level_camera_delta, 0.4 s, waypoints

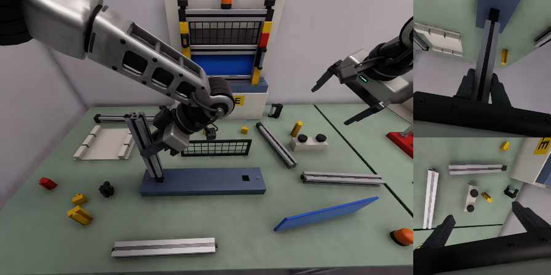R 340 235 366, 0 92 40, -50 -35 79, 110. L -142 291 260, -77 64 -2, 2 0 -100, 30. Base. Head 0 45. Camera 478, 0 71 71, 100 0 0

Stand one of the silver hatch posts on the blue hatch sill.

R500500500500500500500 L500512500500500500470 B500500500 E501499
